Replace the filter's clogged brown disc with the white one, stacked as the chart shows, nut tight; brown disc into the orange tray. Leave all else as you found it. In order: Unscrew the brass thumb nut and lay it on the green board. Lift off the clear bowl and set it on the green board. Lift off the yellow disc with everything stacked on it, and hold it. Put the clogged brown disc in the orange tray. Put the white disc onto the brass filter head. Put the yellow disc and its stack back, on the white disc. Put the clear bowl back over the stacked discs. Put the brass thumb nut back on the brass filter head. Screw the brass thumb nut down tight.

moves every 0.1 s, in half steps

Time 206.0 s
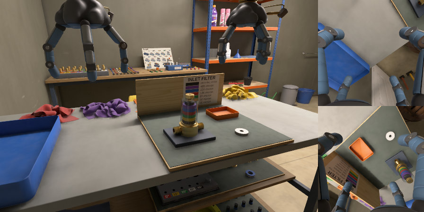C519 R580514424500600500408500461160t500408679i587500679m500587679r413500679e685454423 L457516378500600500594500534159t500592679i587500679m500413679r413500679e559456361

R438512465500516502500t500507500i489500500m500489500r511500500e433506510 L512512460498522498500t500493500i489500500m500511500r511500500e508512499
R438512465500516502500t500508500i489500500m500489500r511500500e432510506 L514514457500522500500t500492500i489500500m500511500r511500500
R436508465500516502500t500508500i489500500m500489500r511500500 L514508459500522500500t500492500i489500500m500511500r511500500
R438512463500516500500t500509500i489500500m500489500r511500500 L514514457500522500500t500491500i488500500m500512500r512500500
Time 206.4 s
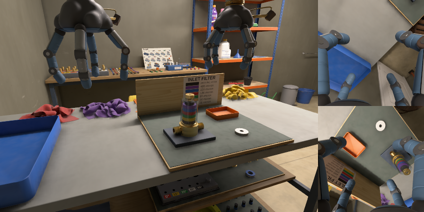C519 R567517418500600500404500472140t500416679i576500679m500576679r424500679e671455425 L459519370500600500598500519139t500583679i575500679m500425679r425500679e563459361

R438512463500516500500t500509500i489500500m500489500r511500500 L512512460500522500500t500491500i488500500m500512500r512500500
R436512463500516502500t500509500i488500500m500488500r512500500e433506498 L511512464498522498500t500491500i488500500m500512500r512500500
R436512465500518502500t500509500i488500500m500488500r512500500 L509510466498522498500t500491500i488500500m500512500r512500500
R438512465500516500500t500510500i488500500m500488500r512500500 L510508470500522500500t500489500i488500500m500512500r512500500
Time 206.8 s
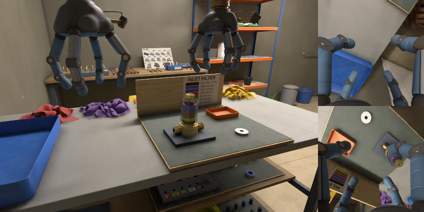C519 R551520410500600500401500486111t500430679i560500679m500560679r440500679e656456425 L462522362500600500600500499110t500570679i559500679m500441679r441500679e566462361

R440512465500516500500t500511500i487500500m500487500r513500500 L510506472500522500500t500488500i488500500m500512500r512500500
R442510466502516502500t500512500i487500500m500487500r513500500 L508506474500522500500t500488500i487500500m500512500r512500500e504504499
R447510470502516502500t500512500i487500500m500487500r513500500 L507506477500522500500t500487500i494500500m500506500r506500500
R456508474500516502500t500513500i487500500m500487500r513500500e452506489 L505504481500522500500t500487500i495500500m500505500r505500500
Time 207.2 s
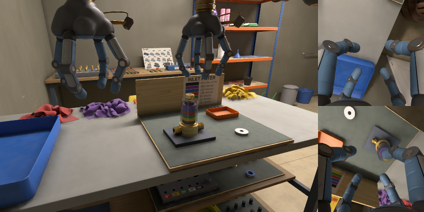C519 R539523403501600500400501499080t500445679i545500679m500545679r455500679e642458423 L464524357500600501598500482082t500554679i547500679m500453679r453500679e568463361

R462508478500516502500t500513499i487500499m500487499r513500499e460504490 L503504483498522500500t500495499i498500499
R469506481500516502500t500513499i493500499m500493499r507500499e466504491 L504504487498522498500t500497499i492500498m500508498r508500498
R473504484500516500500t500513500i494500500m500494500r506500500 L504504489500524498500t500496500i499500500m500501500r501500500
R480502489500518500500t500512500i496500500m500496500r504500500 L504502489500522500500t500497500i498500500m500503499r503500499
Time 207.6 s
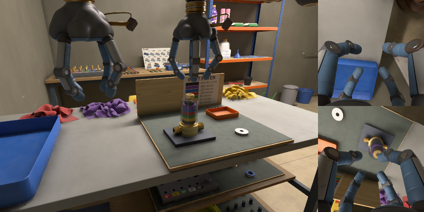C519 R532525400501600500401501512054t500461679i535500679m500535679r465500679e634458421 L464525355500600500593500464070t500547679i543500678m500457678r457500678e568465360

R486500490500516502500t500500499i497500499m500497499r503500499 L503500491500522500500t500493499i493500498m500507498r507500498
R493500493500514502500t500503498i491500497m500491497r509500497 L503498493500520500500t500499500i501500500m500499500r499500500
R495500495500510500500t500501500i499500500m500499500r501500500 L501498496500514500500t500499500i503500501m500496501r496500501
R497500494500506500500t500505500i496500499m500496499r504500499 L501500496500508500500
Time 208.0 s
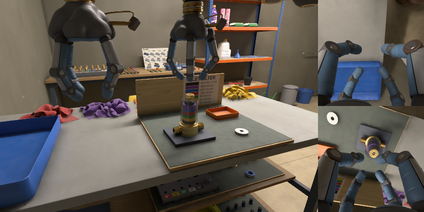C519 R530525399500600500402500521045t500465678i529500678m500529678r471500678e632459420 L465525354500600500588500452068t500545678i543500678m500457678r457500678e568466360

Rt500507498i493500497m500493497r507500497
R500498498t500510496i488500494m500488494r512500494
Rt500498501i503500502m500503502r497500502
Rt500498501i502500501m500502501r498500501
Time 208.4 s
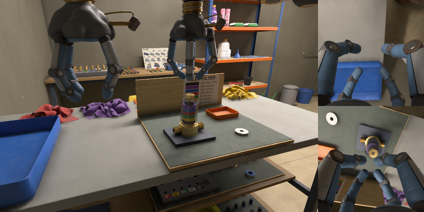C519 R530525399500600500402500522035t500470677i524500676m500524676r476500676e631459420 L465525354500600500588500452070t500545678i544500679m500456679r455500679e568466360

Rt500496503i510500504m500510504r490500504
Ri506500502m500506502r494500502
R501498496 L501496496
hold
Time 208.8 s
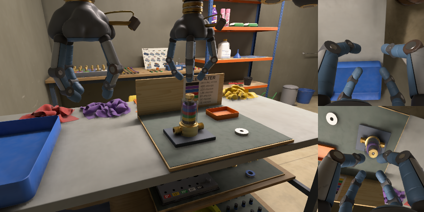C519 R530525399500600500402500522043t500468679i531500678m500531678r469500678e631459420 L465525354500600500588500452070t500545678i544500679m500456679r455500679e568466360

hold
R501498496500504500500
R501504494500520500500
R501512492502540502500e498512498
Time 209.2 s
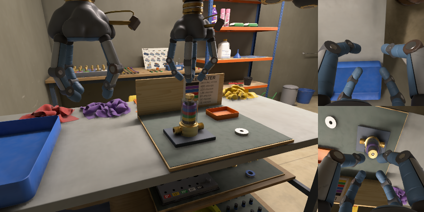C519 R530525398500600500404500529043t500468679i531500678m500531678r469500678e631460420 L465525354500600500588500452070t500545678i544500679m500456679r455500679e568466360

R498520488502564500500e495516497
R498524484500582500500e493524495
R498526486500588500500e495528495
R500528490500592500500e495528495
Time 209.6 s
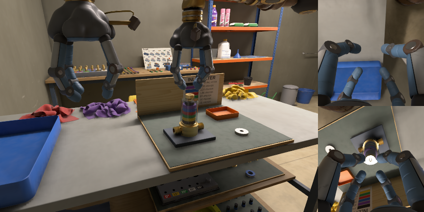C519 R529532396500600500442500582043t500468679i531500678m500531678r469500678e630464419 L465525354500600500588500452070t500545678i544500679m500456679r455500679e568466360

R501526494500594502500e499528496
R502522498500594502500e501528496
R502518500500592500500e499530494
R502514498500592500500e499528494
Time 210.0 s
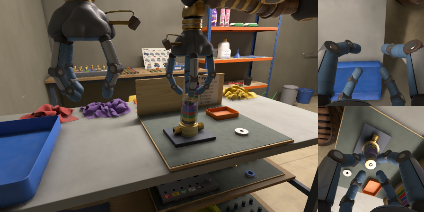C519 R529537396500600500511500599044t500468679i531500678m500531678r469500678e631470418 L465525354500600500588500452070t500545678i544500679m500456679r455500679e568466360

R499510496500594502500e497524494
R502506498500592500500e497522494
R502504498500574500500
R502504498500554500500
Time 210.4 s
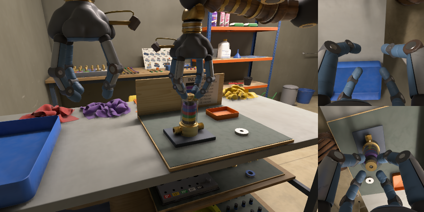C519 R529538395500600500567500574044t500468679i531500678m500531678r469500678e631475417 L465525354500600500588500452070t500545678i544500679m500456679r455500679e568466360

R500500498500530500500
R500498498
hold
hold
R504502499502494500500t500502500i499500500m500499500r501500500
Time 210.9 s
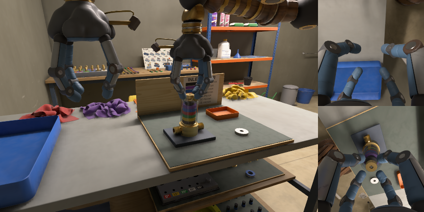C519 R529538395500600500573500568044t500468679i531500678m500531678r469500678e631476417 L465525354500600500588500452070t500545678i544500679m500456679r455500679e568466360

R504506499502486500500t500508500i493500500m500493500r507500500
R502504498500468500500t500512500i489500500m500489500r511500500e500492502
R502500498500450500500t500512500i488500500m500488500r511500500
R500498498500430500500t500503500i497500500m500497500r503500500e496484503
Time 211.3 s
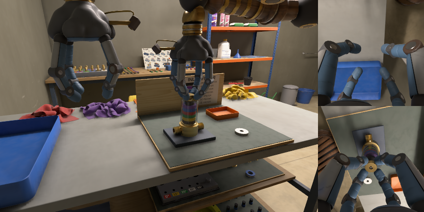C519 R530540396500600501555499584025t500478680i523500679m500523679r477500679e631475417 L465525354500600500588500452070t500545678i544500679m500456679r455500679e568466360

R502498498500414500500t500503497i496500497m500496497r504500497
R502500498500408500500t500507495i491499494m500490494r510500494e496484503
R502498498500408500500t500509494i487499492m500487492r513500492
R502496498500406500500e496482503
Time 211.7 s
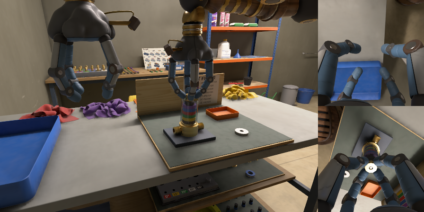C519 R530540395500600501489499599023t500479678i521500678m500522678r478500678e631471418 L465525354500600500588500452070t500545678i544500679m500456679r455500679e568466360

R502496498500406500500i489500494r511500494
R500496498500406500500e494484501
R500496498500406500500t500508496m500489494
R502496498500406500500e496486501
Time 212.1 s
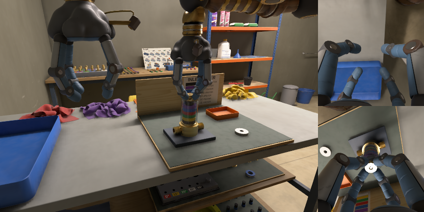C519 R530540396500600500426499567023t500479678i521500677m500521677r479500677e631468419 L465525354500600500588500452070t500545678i544500679m500456679r455500679e568466360

R502496498500408500500
R500496498502408500500e496486501
R500496498502406500500
R500496498500406498500e492488499
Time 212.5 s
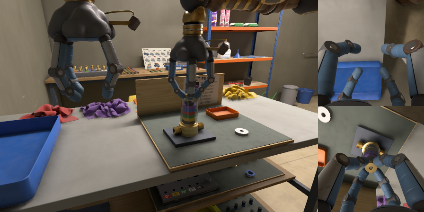C519 R530540396500600501400500502023t500479678i521500677m500521677r479500677e631465419 L465525354500600500588500452070t500545678i544500679m500455679r455500679e568466360

R502496498500406498500
R502496498500406500500e496486501
R502496498500406500500
R502496498502408500500
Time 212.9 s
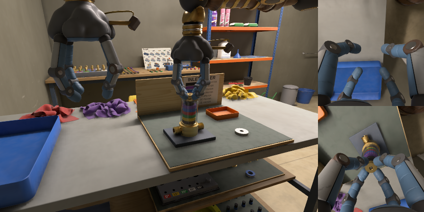C519 R530540396500600500424500435023t500479678i521500677m500521677r479500677e631462419 L465525354500600500588500452070t500545678i544500679m500456679r455500679e568466360

R500496498500408500500m499489495r510498495e494490499
R500496498500406500500
R502496498500406500500
R502496498500406500500e498490500
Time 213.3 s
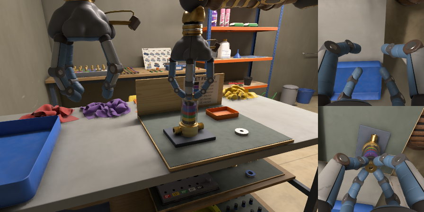C519 R530540396500600500486500401023t500479678i521500677m500521678r479500677e630460419 L465525354500600500588500452070t500545678i544500679m500456679r455500679e568466360

R500498498500406500500
R500498498502406500500
R502496498502408500500e496494499
R502498498500408500500
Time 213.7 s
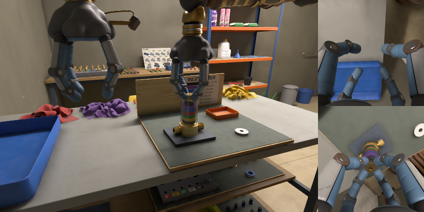C519 R530540396500600501555501416023t500479678i521500677m500521678r479499677e630458420 L465525354500600500588500452070t500545678i544500679m500456679r455500679e568466360

R500498498500406500500e500496500
R502496498500406500500
R502498498500406500500e494492499
R500498498500424500500
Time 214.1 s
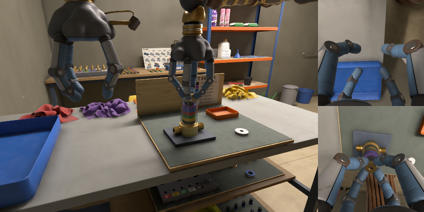C519 R530540396500600500594500465023t500479678i521500677m500521678r479499677e630456420 L465525354500600500588500452070t500545678i544500679m500455679r455500679e568466360

R500496498500462500500
hold
Rt500507497i492499496m500491495r509500496
Rt500505497i494499497m501494496r506500497
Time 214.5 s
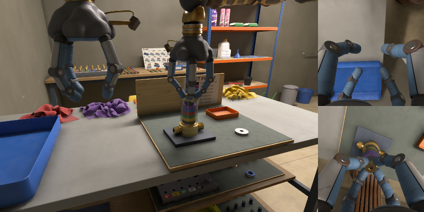C519 R530540396500600500600500491023t500479678i521500677m500521678r478500678e630456420 L465525354500600500588500452070t500545678i544500679m500455679r455500679e568466360

R502498498500504500500t500503498i497500498m500496498r504500498
R502498498500508500500t500501500i499500500m500499500r501500500
R502498498500520502500t500499500i501500500m499500500r499499500
R502498498500538502500t500499500i501500500m499501500r498499500
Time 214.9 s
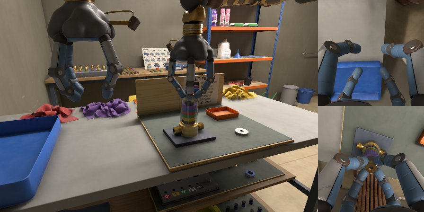C519 R530540396500600500598501483025t500478678i522500678m500523678r478500678e630456420 L465525353500600500588500452070t500545678i544500679m500455679r455500679e568466360

R502498498500558500500t500498500i502500500m500502500e498506498
R500498498500578500500t500497500i503500500m500503500r497500500
R499500496500590500500m500503500e491504497
R501500496500592500500
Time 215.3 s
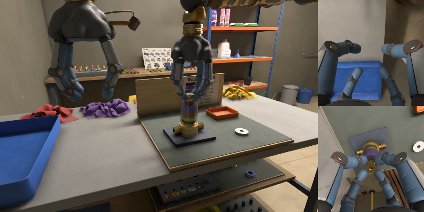C519 R530540395499600500574501433031t500475678i525500678m500525678r475499678e630457420 L465525354500600500588500452070t500545678i544500679m500455679r455500679e568466360

R502498498500592500500t500498500i502500500m500502500r498500500
R502498500500594500500i502500501m500502501e498512498
R502500498500594500500t500498501i502500501m500502501r498501501
R499498496500594500500i502500501m500502501e498506498
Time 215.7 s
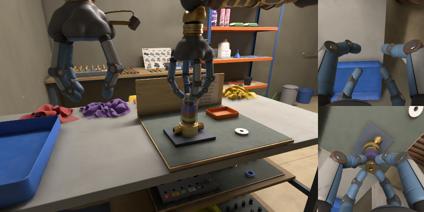C519 R530540395499600500502500400035t500472679i527500678m500527679r473500678e631459420 L465525354500600500588500452070t500545678i544500679m500455679r455500679e568466360

R499498496500594500500t500499500
R500498498500592500500t500499500r499500500e498510498
R502500498500592500500
R502498500500594500500e498510498
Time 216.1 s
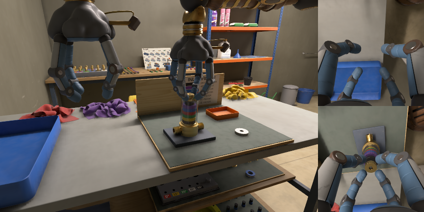C519 R530540395500600501435500424037t500471679i528500679m500528679r472500679e631461419 L465525354500600500588500452070t500545678i544500679m500455679r455500679e568466360

R500498498498594500500
R500498498498592500500e500514498
R502500498500592500500
R502498498500594500500e498508498
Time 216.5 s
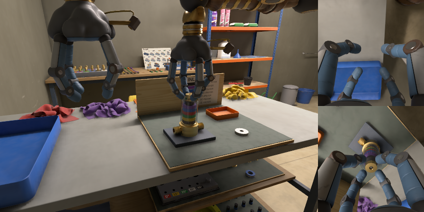C519 R530540396500600500401500486037t500471679i528500679m500528679r471500679e631464419 L465525354500600500588500452070t500545678i544500679m500455679r455500679e568466360

R501498496500594500500
R500498498500594500500
R500498498500594500500e495514497
R502498498500592500500
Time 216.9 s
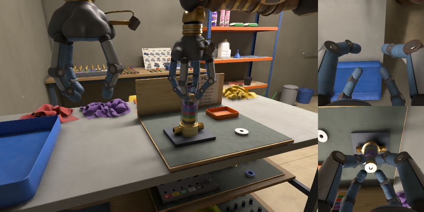C519 R530539396500600500417500555037t500471679i528500679m500528679r471500679e631466419 L465525354500600500588500452070t500545678i544500679m500455679r455500679e568466360

R502498498500592500500
R502500498500594500500e497516496
R502500498500594500500
R500498498500592502500e497516496
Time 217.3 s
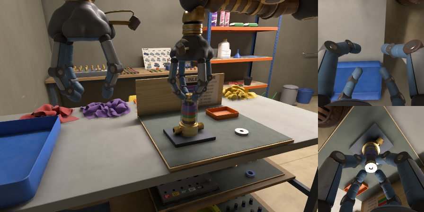C519 R530540395500600500465500594037t500471679i528500679m500528679r471500679e631469418 L465525354500600500588500452070t500545678i544500679m500455679r455500679e568466360

R500498498500592502500
R502498498500594500500e497516496
R502500498500594500500
R502498498500594500500e497520494
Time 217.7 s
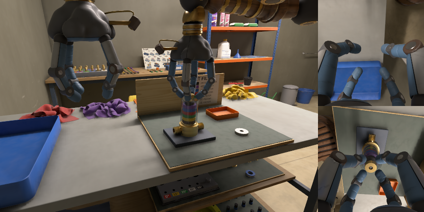C519 R530540396500600500536500593037t500471679i528500679m500528679r471500679e631473418 L465525354500600500588500452070t500545678i544500679m500455679r455500679e568466360

R501498496500590500500
R501498496500560500500
R500500498500522500500
hold
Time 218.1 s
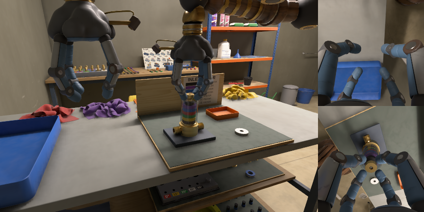C519 R530540396500600500573500568037t500471679i528500679m500528679r471500679e631476417 L465525354500600500588500452070t500545678i544500679m500455679r455500679e568466360

hold
R502498498502494500500t500502500i499500500m500498500r501500500e496492501
R501498496502486500500t500507500i493500500m500493500r507500500e494490501
R499496496500470500500t500512500i488500500m500488500r511500500
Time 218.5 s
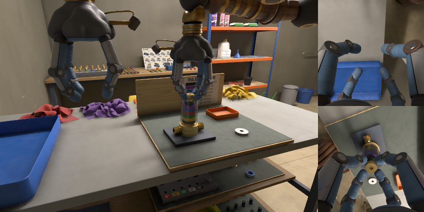C519 R530540395500600501567500574029t500476679i525500679m500525679r475500679e631475417 L465525354500600500588500452070t500545678i544500679m500455679r455500679e568466360

R502498498500450500500t500508500i492500500m500492500r509500500
R502498498500430500500t500501498i497500497m501495496r503500497e498486502
R502500498500414500500t500504495i493500494m502491493r507501494
R500500498500408500500t500506495i490500493m502488492r509501493e496482503
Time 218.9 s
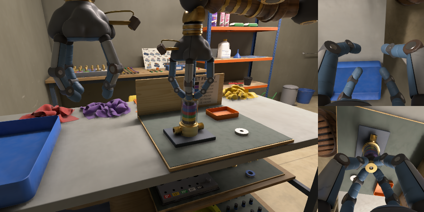C519 R530540395500600500517500599023t500479678i522500678m499522678r479500677e631473418 L465525354500600500588500452070t500545678i544500679m500455679r455500679e568466360

R500496498500406500500m502490495r508501496
R502496498500406500500i492499496e496482503
R502496498500406500500
R500496498500406500500e494484501
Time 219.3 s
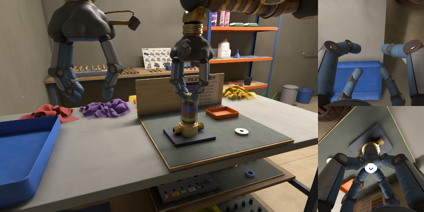C519 R530540395500600500447499585023t500479678i521500678m499521678r479499677e631469419 L465525354500600500588500452070t500545678i544500679m500455679r455500679e568466360

R500496498500406500500r507502496
R499496496500406500500
R499496496500408500500e496486501
R500496498500408500500
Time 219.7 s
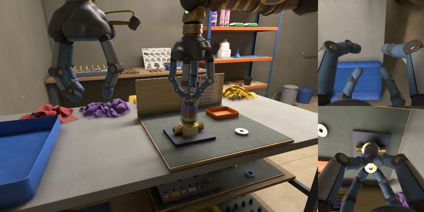C519 R530540395500600500407500537023t500479678i521500677m499521678r478499677e631465419 L465525354500600500588500452070t500545678i544500679m500455679r455500679e568466360

R502496498502406500500
R501496496502406500500i492498496e492488499
R499496496500406500500
R500496498500406500500e492486499
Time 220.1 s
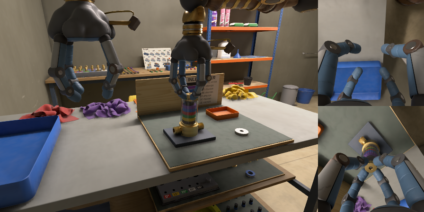C519 R529540395500600500409500458023t500478678i521499677m499521678r479500677e631463419 L465525354500600500588500452070t500545678i544500679m500455679r455500679e568466360

R502496498500406500500
R502496498502406500500
R502496498502408500500e494492499
R500496498500408500500
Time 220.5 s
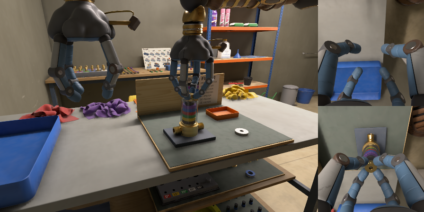C519 R530540395500600501459500409023t500478678i521499678m500521678r479500677e631460420 L465525354500600500588500452070t500545678i544500679m500455679r455500679e568466360

R500496498500406500500e494490499
R502496498500406500500
R502496498502406500500t500506497m501492496r506500497
R500496498502406500500e496496499
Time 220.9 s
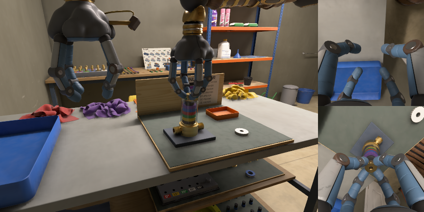C519 R530539395500600501531501405023t500479678i521499678m500521678r479500677e631459420 L465525354500600500588500452070t500545678i544500679m500455679r455500679e568466360

R500496498500406500500
R500496498500408500500e494490499
R500496498500408500500
R500496498500406500500e496496499
